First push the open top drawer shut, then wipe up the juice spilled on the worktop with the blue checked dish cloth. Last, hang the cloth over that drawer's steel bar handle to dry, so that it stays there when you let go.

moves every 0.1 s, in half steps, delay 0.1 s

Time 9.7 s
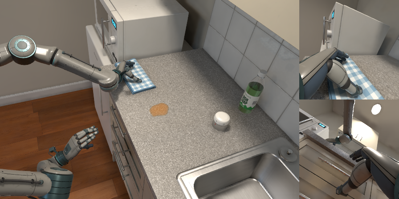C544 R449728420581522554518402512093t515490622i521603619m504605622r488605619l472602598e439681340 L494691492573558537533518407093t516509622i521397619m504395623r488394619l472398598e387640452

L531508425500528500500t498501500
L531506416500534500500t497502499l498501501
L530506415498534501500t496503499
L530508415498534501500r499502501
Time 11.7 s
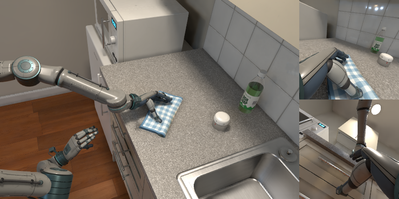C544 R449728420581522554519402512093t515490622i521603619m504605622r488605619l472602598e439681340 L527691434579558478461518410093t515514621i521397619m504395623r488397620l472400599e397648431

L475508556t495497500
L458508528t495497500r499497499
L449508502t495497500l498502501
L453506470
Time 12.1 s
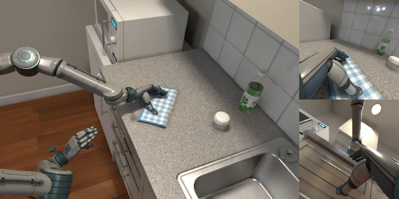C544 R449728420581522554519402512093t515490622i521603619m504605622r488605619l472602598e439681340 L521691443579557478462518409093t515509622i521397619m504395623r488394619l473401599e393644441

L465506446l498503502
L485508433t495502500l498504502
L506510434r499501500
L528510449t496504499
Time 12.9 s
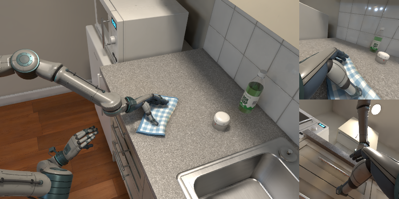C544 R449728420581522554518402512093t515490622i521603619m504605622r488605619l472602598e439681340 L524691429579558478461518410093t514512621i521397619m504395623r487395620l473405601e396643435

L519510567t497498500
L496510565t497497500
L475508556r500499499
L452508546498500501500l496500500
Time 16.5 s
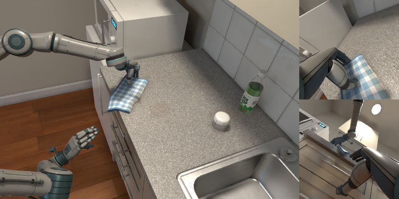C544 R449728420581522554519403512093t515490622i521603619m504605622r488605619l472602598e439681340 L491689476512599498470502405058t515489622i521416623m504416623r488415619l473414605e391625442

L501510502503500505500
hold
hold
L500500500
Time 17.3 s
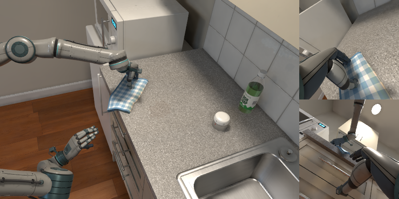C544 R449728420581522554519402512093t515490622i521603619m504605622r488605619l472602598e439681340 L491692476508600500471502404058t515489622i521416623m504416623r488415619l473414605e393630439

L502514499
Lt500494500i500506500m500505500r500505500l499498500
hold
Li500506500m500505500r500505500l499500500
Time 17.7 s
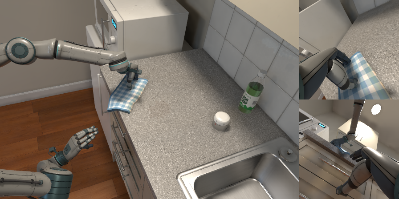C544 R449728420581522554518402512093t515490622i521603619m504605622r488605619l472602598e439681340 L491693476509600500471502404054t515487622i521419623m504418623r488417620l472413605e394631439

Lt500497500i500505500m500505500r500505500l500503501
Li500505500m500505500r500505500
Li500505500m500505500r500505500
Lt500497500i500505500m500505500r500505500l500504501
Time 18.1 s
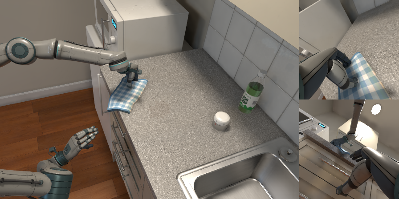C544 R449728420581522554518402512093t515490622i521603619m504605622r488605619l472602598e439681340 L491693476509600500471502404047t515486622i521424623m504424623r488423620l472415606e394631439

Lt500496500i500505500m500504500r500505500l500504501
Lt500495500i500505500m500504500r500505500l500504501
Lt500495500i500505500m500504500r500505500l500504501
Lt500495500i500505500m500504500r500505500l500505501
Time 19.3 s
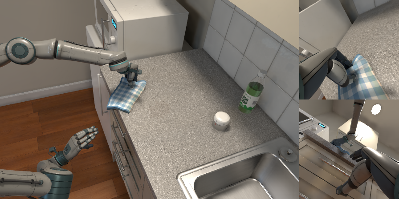C544 R449728420581522554518402512093t515490622i521603619m504605622r488605619l472602598e439681340 L491693476509600500471502404019t515475622i521441622m504440622r488442620l472433608e394631439

Lt500493499m500504500r500507499l500505500
Lt500493499i500503499m500504500r500506500l500504500
Lt500492499i500504499m500504500r500505500l500505500
Lt500498500m500504501r500504500l500505500
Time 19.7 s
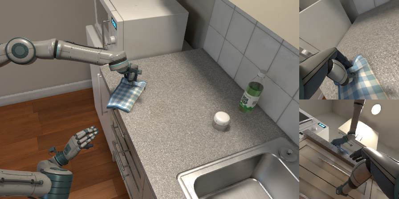C544 R449728420581522554518402512093t515490622i521603619m504605622r488605619l472602598e439681340 L491693475509600500471502404011t515471622i521445621m504445622r488449620l472439608e394631439

Lm500504500l500505499
Li500505499m500505500l500505499
Li500505498m500505499
Lt500494499i500502499m500501499
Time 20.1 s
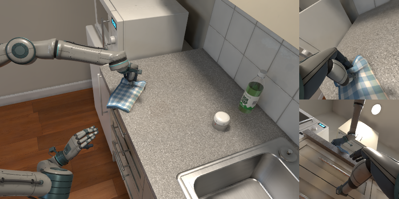C544 R449728420581522554518402512093t515490622i521603619m504605622r488605619l472602598e439681340 L491693476509600500471502404009t515472623i522447621m504449624r488452620l472446607e394631439

L499512498t501480494i499507497m500504497l500504499
Lt503466486i498514494m501508495
L500510500t506457477i498521490m501513494
Li498521490
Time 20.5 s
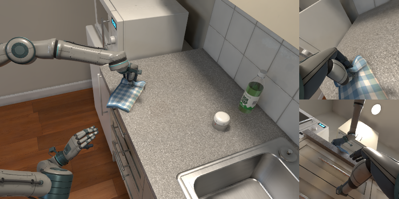C544 R449728420581522554518402512093t515490622i521603619m504605622r488605619l472602598e439681340 L491693475509600500471502404005t515468622i521447620m505449623r488452620l472450606e394631439

hold
Li498522489m500513493
Lt506459477m500514493
Lm500515493
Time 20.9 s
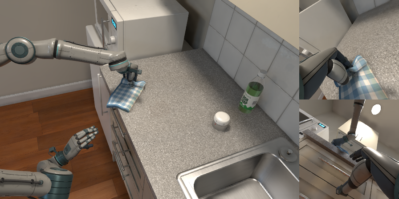C544 R449728420581522554518402512093t515490622i521603619m504605622r488605619l472602598e439681340 L491693476509600500471502404004t515467622i522447620m505449623r488452620l472450606e394631439

L503502501500500500500i497523489
L499496498502502499500t506458476
L495486491504506495500i497523488m501515492
L489460483511512490500
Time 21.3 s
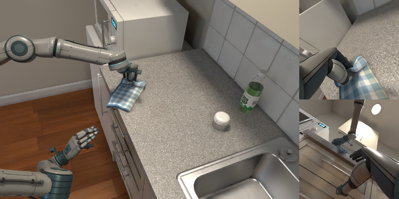C544 R450728420581522554519403512093t515490622i521603619m504605622r488605619l472602598e439681340 L491692475509600501470503405004t515467622i521448620m505449624r488452620l472450606e393630439

L483430475516518487500
L476418467517522485500i497524488m503515492
L473420462519524484500
L471434461521526484500
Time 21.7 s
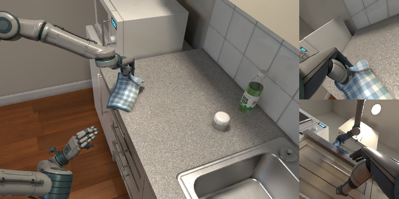C544 R449728420581522554518402512093t515490622i521603619m504605622r488605619l472602598e439681340 L487677470520597510458518411003t516466622i522447621m502449624r488452620l472450606e384611444

L470444459520526483500
L469456458520526483500t505459476
L466460457520526483500
L468464456521524484500
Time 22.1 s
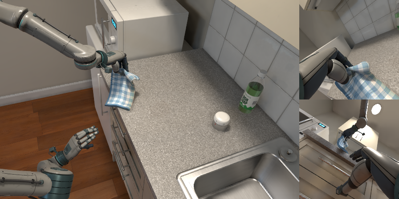C544 R449728420581522554519402512093t515490622i521603619m504605622r488605619l472602598e439681340 L481665461536591520445539426003t517465622i522446621m503449624r488452620l472450606e373595444

L468466456521524484500
L466470457520526483500
L467470459520526483500
L467468459522526482500
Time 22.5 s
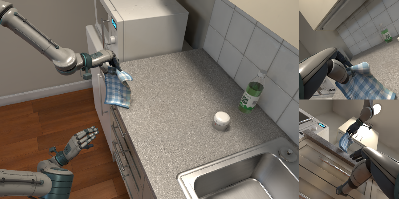C544 R449728420581522554519402512093t515490622i521603619m504605622r488605619l472602598e439681340 L474657452552582526439556444002t517465622i522446621m503449624r488452620l472450606e363586442

L468468456522526482500
L468468456520526483500
L470472459520526483500e469490509
L475498466519522485500e491500509
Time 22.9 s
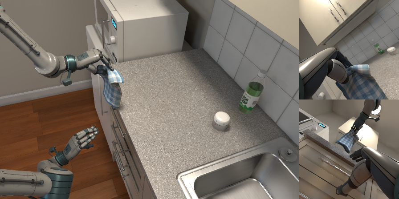C544 R449728420581522554519402512093t515490622i521603619m504605622r488605619l472602598e439681340 L468650442567570526439572467002t517465622i522446621m503449624r488452620l472450606e356582442

L482528471516518487500
L497556481
L511570494503504496500
L524572503
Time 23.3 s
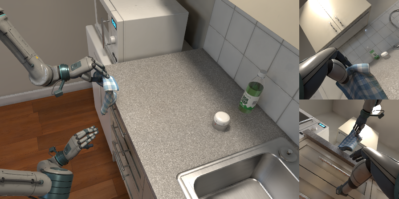C544 R449728420581522554519402512093t515490622i521603619m504605622r488605619l472602598e439681340 L465657437575562525441578480002t517464622i522446621m503449624r488452620l472450606e358583443

L532568510
L537558515
L543548518
L547546521
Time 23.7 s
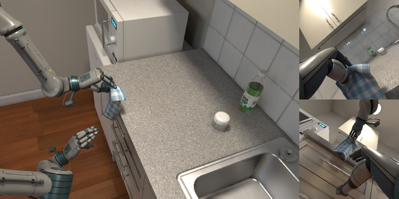C544 R449728420581522554519403512093t515490622i521603619m504605622r488605619l472602598e439681340 L472671439575562524442579481002t517464622i522446621m503449624r488452620l472450606e371592443

L546542519
L537532515
L526522511
L514512506
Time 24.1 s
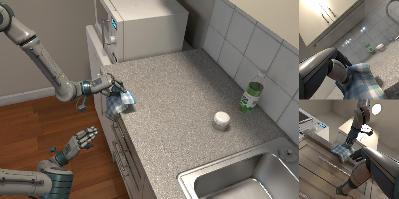C544 R450728420581522554519403512093t515490622i521603619m504605622r488605619l472602598e439681340 L482679443575562524442579480002t517464622i522446621m503449624r488452620l472450606e379602443

hold
hold
hold
hold
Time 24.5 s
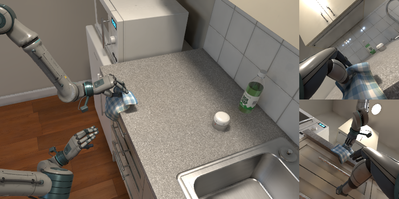C544 R449728420581522554519402512093t515490622i521603619m504605622r488605619l472602598e439681340 L483680444575562524442579480002t517464622i522446621m503449624r488452620l472450606e380604444

hold
hold
hold
hold
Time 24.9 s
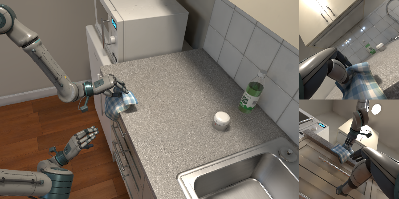C544 R449728420581522554519402512093t515490622i521603619m504605622r488605619l472602598e439681340 L483680444575562524442579480002t517464622i522446621m503449624r488452620l472450606e380604444

hold
R502498508 L500500500497498499500
R504498521 L500502500495496498500
R510496536 L498504501492492497500
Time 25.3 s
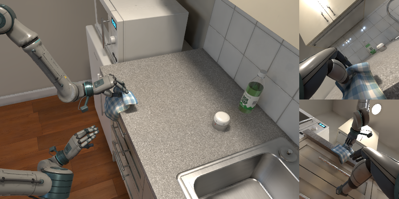C544 R450728421581522554519402512093t515490622i521603619m504605622r488605619l472602598e439681341 L483680444575562524442579479002t517464622i522446621m503449624r488452620l472450606e380604444

R511494546 L496504500488488495500
R512492550 L497504499487488496500
R512492550 L497506499487488496500
R510494537 L498504501489490497500
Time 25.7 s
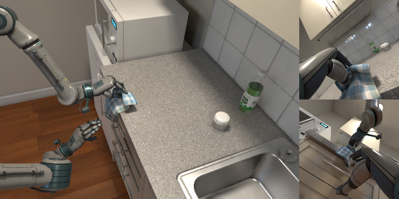C544 R452727431581522554518402512093t515490622i521603619m504605622r488605619l472602598e437679348 L482681444575562525447578467002t517464622i522446621m503449625r488452620l472450606e381605443

R507496526 L498502501492494497500
R503498514
hold
hold
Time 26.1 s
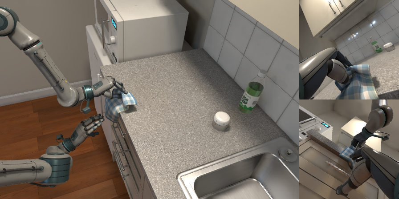C544 R454726436581522554519402512093t515490622i521603619m504605622r488605619l472602598e435679352 L482681444575562525449577461002t517464622i522446621m503449625r488452620l472450606e382606444

hold
hold
hold
R505494509498498501500 L501500497e498504505
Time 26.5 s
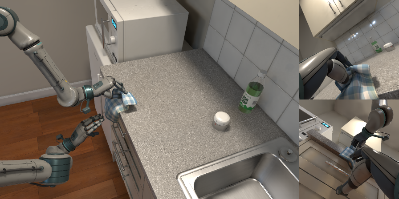C544 R454726436581522554519403512093t515490622i521603619m504605622r488605619l472602598e435679352 L482681444575562525449577462002t517464622i522446621m503449625r488452620l472450606e382606444

R509488518 L502500495
R517486525 L502500495502502499500
R523486526 L503500492503504501500
R526492520 L503502492503502501500
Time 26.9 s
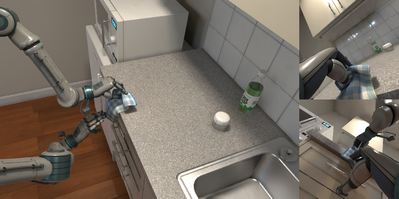C544 R456724440581523555519403513093t515490622i521603619m504605622r488605619l472602598e435677353 L482681443575561524449577463002t517464622i522446621m503449625r488452620l472450606e382606444

R528500515 L501502493503502501500
R528508510 L500502496503502501500
R528510510 L500502496503502501500
R527510508 L498502496503502501500
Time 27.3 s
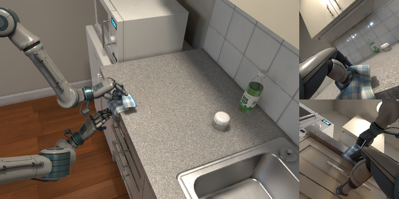C544 R463724443581523555519403513093t515490622i521603619m504605622r488605619l472602598e435676355 L482682441575562525447578465002t517464622i522446621m503449625r488452620l472450606e382606443

R526510507 L497504499503502501500
R522510504 L499504498
R517510502 L499504498502502499500
hold
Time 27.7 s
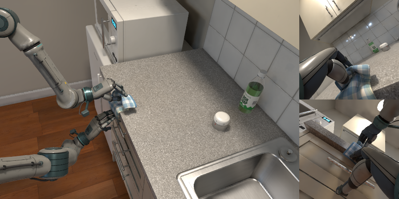C544 R468726445581523555519403513093t515490622i521603619m504605622r488606619l472602598e433678356 L482682441575562525447578467002t517464622i522446621m503449625r488452620l472450606e383606443

hold
hold
hold
hold
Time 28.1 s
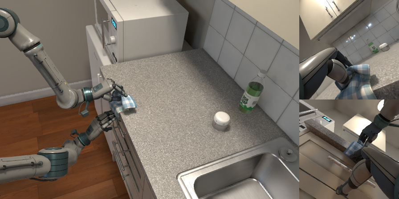C544 R468727445580523555519403513093t515490622i521603619m504605622r488606619l472602598e433678356 L482682441575561524447578468002t517464622i522446621m503449625r488452620l472450606e383607443

R494498497 L497500499
R485498492 L495500498
R473496487 L489502497501500497500
R464494483 L485502497502500495500
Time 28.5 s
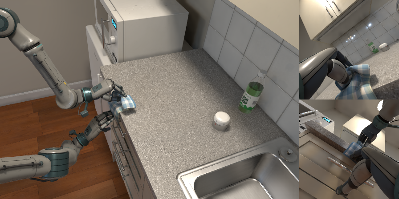C544 R466726444580523555519403513093t515490622i521603619m504605622r488606619l472602598e433678356 L481682441575561524447578468002t517464622i522446621m503449625r488452620l472450606e383606443

R460494480 L484502495502500495500
R460494480 L484504495
R470494486e503506492 L489502497501500497500
R480496492502502499500 L493502499501500497500
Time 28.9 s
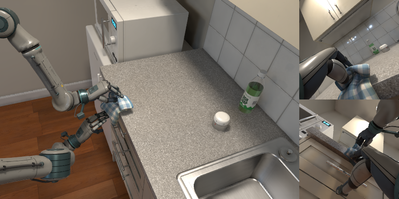C544 R458725440580523555519403513093t515490622i521603619m504605622r488606619l472602598e435676354 L478683440577559525449580469002t517464622i522446621m503449625r488452620l472450606e383606441

R491500496
hold
L500500500
hold
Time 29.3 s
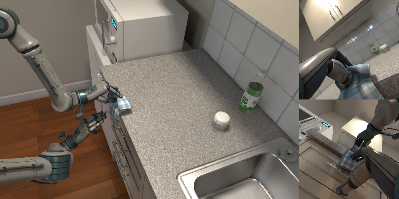C544 R456725439581522554519403512093t515490622i521603619m504605622r488606619l472602598e435677354 L477683440578558525450581469002t517464622i522445621m503449625r488452620l472450606e383606441

hold
hold
hold
hold
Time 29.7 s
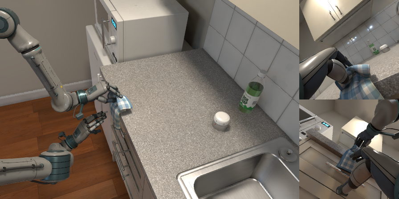C544 R456725439581522554519403512093t515490622i521603619m504605622r488606619l472602598e435677354 L477683440578558525450581469002t517464622i522445621m503449625r488452620l472450606e383606441

hold
hold
hold
hold
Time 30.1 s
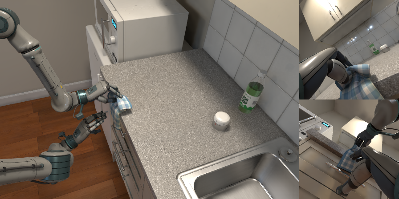C544 R456725439581522554519403512093t515490622i521603619m504605622r488606619l472602598e435677354 L477683440578558525450581469002t517464622i522445621m503449625r488452620l472450606e383606441

hold
hold
hold
hold
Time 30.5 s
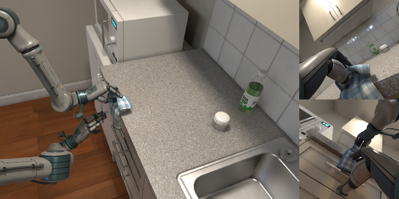C544 R456725439581522554519403512093t515490622i521603619m504605622r488606619l472602598e435677354 L477683440578558525450581469002t517464622i522445621m503449625r488452620l472450606e383606441

hold
hold
hold
hold
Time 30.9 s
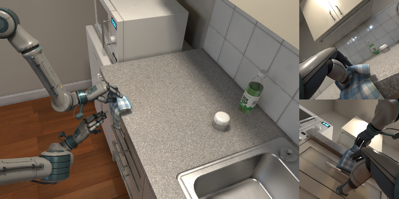C544 R456725439581522554519403512093t515490622i521603619m504605622r488606619l472602598e435677354 L477683440578558525450581469002t517464622i522445621m503449625r488452620l472450606e383606441

R506500499500498500500 L501496502502500499500
R512500498 L504490503504502498500
R520502499 L504488503504502500500
R525504500 L502490504503502501500
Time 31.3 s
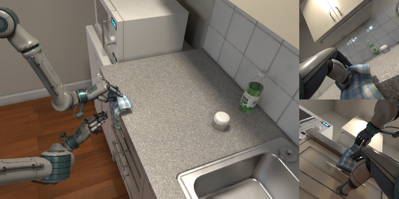C544 R458725439580523555519403513093t515490622i521603619m504605622r488606619l472602598e436677353 L478682440578557525450582471002t517464622i522445621m503449625r488452620l472450606e383605441

R527502504 L502494504503502501500
R530502509 L501498502503502501500
R534502514 L500502500
R534504514 L498504501
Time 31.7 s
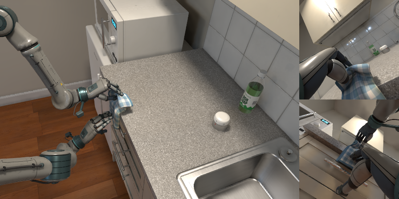C544 R464725440580522555518403512093t515490622i521603619m504605622r488606619l472602598e436676354 L478681441578557526449582473002t517464622i522445621m503449625r488452620l472450606e382604441

R526504511 L498504501
R518506509 L497506499502502499500
R511508503 L497508499
R504512500 L497512499
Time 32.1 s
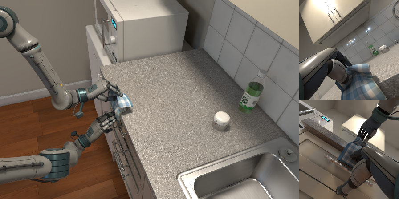C544 R469727442580522555518403512093t515490622i521603619m504606622r488606619l472602598e434677355 L477682441578557525449582474002t517464622i522445621m503449625r488452620l472450606e383605441

R500516500 L497514499501500502500
R500518500 L495516498503500501500
R500520500 L492518497
R500520500 L493520495502502499500
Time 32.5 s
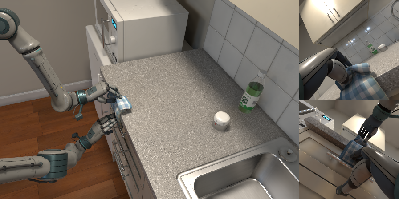C544 R470730442580522555518403513093t515490622i521603619m504606622r488606619l472602598e432679356 L476685440578557526448582475002t517464622i522445621m503449625r488452620l472450606e384606440

R500516500 L493520495
R501512502 L491520496501500497500
L489516497
R500504500 L490514498501500497500
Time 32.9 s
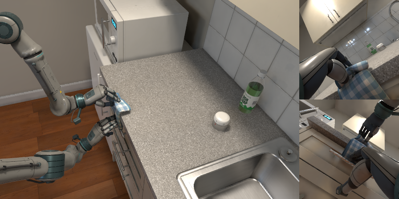C544 R470733442580522555519403513093t515490622i521603619m504606622r488606619l472602598e429682357 L474689439579556526449583476002t517464622i522445621m503449625r488452620l472450606e386609439

L495510498501500497500
L499504498
hold
hold
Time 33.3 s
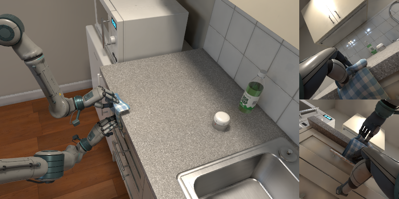C544 R470734442580522555519403513093t515490622i521603619m504606622r488606619l472602598e429682357 L473691439580554526451584476002t517464622i522445621m503449625r488452620l472450606e387610438

hold
hold
hold
hold
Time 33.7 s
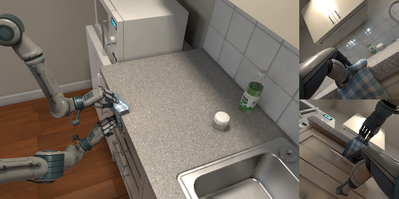C544 R470734442580522555519403513093t515490622i521603619m504606622r488606619l472602598e429682357 L473691439580554526451584476002t517464622i522445621m503449625r488452620l472450606e387610438

hold
hold
hold
R500500500
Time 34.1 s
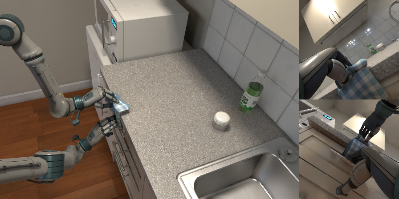C544 R470734442580522555519403513093t515490622i521603619m504606622r488606619l472602598e429682357 L473691439580554526451584476002t517464622i522445621m503449625r488452620l472450606e387610438

hold
hold
R500500500499498498500
R502498495499492498500 L498498501
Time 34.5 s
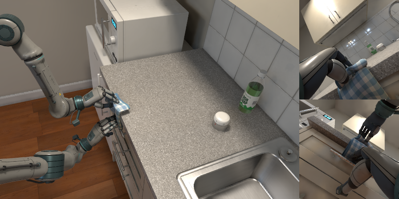C544 R470734442580522555518403513093t515490622i521603619m504606622r488606619l472602598e429682357 L473691439580554526451584476002t517464622i522445621m503449625r488452620l472450606e387610438

R502498490500484500500 L497496499
R505496488500476500500 L497494499
R506496486500468500500 L495494498
R509498486500464500500 L494498497
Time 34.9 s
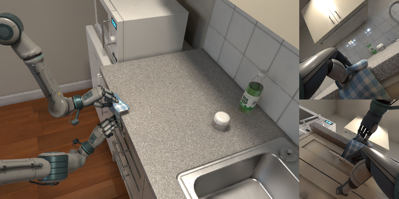C544 R470733441572522566516402515093t515490622i521603619m504606622r488606619l472602598e433680354 L473690439580554526451584476002t517464622i522445621m503449625r488452620l472450606e387609438

R511500490500464500500 L494502497502502499500
R508502494500470500500 L495504498504502498500
R506502495500476500500 L492506497504502498500
R504500498500486500500 L488510495503502496500
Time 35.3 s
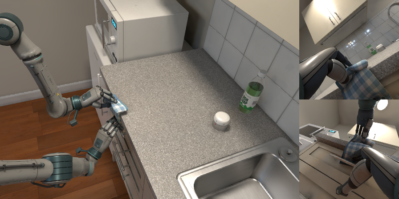C544 R471733439554522581512403519093t515490622i521603619m504606622r488606619l472602598e438676350 L471690438580554526451584478002t517464622i522445621m503449625r488452620l472450606e387609437

R502502499 L486512494504500495500
R500504500 L487514496504500495500
R500506500 L489514497e508514498
Re497508495
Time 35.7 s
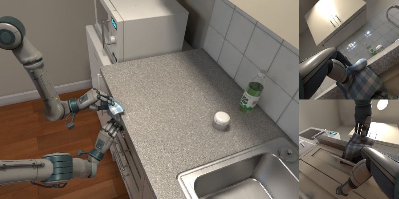C544 R471733439550522583511403520093t515490622i521603619m504606622r488606619l472602598e438675350 L468693437582551527453586481002t517464622i522445621m503449625r488452620l472450606e389611435

hold
hold
hold
hold
